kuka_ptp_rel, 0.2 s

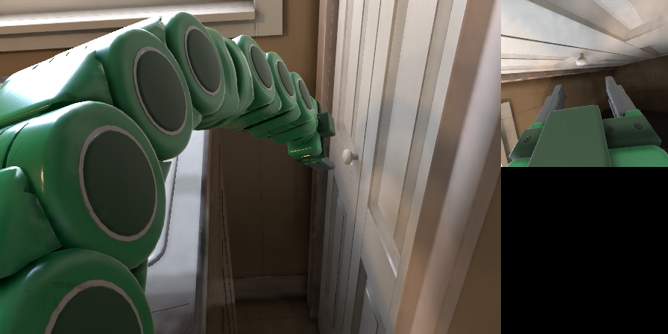R joints -56 14 -14 18 -6 7 98, 385 796 1008, 45 55 -70, -1 -78 -62, 71. Camera 234 80 1482, 2 81 -58, 100 -5 -4

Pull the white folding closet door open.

PTP_REL {A1 0.89, A2 0.26, A3 -0.46, A4 -0.27, A5 -0.29, A6 -0.08, A7 0.56}
